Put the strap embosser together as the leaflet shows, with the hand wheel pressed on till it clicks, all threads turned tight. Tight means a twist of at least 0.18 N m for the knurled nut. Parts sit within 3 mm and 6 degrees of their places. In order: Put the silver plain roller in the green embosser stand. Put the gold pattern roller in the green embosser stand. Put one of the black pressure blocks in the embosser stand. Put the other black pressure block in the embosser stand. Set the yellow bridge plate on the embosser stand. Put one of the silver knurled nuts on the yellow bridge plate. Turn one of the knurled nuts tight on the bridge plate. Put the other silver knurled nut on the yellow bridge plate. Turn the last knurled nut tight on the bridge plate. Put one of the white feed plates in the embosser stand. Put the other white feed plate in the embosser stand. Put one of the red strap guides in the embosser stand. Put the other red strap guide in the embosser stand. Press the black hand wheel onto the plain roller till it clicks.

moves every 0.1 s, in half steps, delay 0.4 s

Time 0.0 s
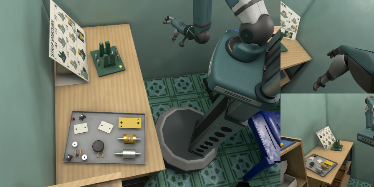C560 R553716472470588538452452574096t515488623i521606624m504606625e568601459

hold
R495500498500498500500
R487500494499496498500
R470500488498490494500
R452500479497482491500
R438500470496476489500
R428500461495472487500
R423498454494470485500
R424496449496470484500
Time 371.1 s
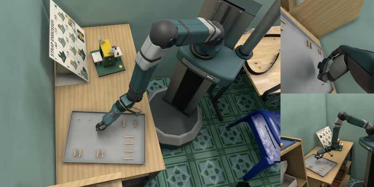C560 R468755343450586493443461427034t515512625i515578625m506544563e526634383

R501500542472522489500
R503500542472522489500
R503502542472522489500
R501500542473522491500
R501502544473522491500
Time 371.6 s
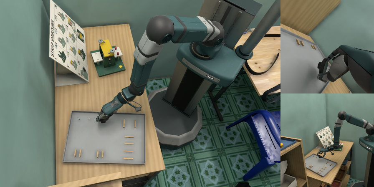C560 R469755353458589481425455451034t515512625i515578625m506544563e523634388

R503502544472522489500
R503502542471522490500
R503500542471522491500
R503502542471522491500
R503502544471522491500
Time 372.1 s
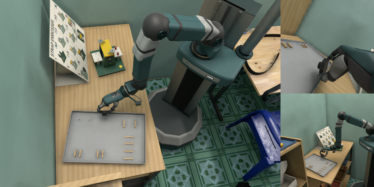C560 R469755363461586467414453479034t515512625i515578625m506544563e520636393

R503502544471522491500
R503502542470522494500
R504502541470522494500
R505504543470522494500
R505504543470522494500
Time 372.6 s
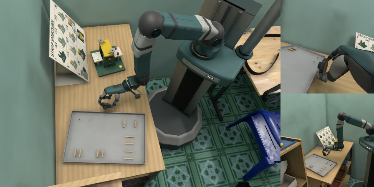C560 R471756373460579453409460509034t515512625i515578625m507544563e516639398

R503506542471522496500
R504508541471520496500
R504512541471520496500
R504512541469520497500
R505512543469522497500
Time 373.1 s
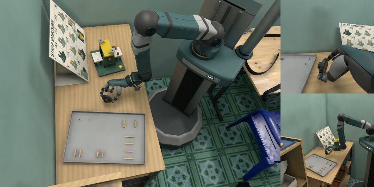C560 R471756383454567441411472537034t515512625i515578625m507544563e513643404

R504514541469520497500
R505516537473518497500
R504520528478514499500
R502518518487510499500
R500514511494506500500
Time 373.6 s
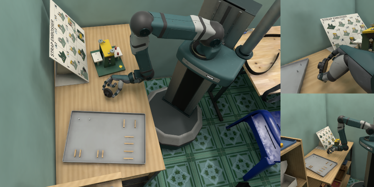C560 R472758393445551434419488558034t515512625i515578625m506544563e509650410

R500508504498502501500
hold
hold
Rt502521497m500501500
hold
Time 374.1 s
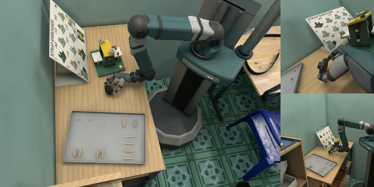C560 R473762400438541433426500567034t515512625i515578625m506544563e507657414

hold
R501506502t502517498i502483497
R503510501t501515498i501485498
R502514499t501513498i501487498
R502514499t501512499i501488499
R503510503t501511499i501489499
R505506507499502498500t501510499i501490499
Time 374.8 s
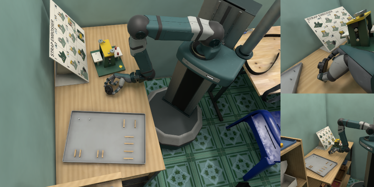C560 R473763400438541433426500568035t516512625i515578625m506545563e507658414

R505504509t500510499i501490499
R507504508500502500500i501491499
R507504506t499509500
R507504506
R503502503506500493500
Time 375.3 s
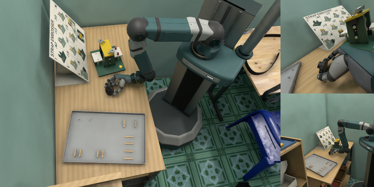C560 R474765400438541433427500568036t517511624i515579626m506545563e506661414

R501500502513496489500
R497496499516494486500
R497496499516494486500
R497496499516494486500
R497496499516494486500
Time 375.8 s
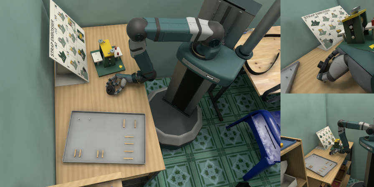C560 R475766402438543434427500569036t516511625i515579626m506545563e506662415

R497494499516492486500
R497496499517492487500
R497496499517490487500
R497496499515490488500
R497490499510494492500
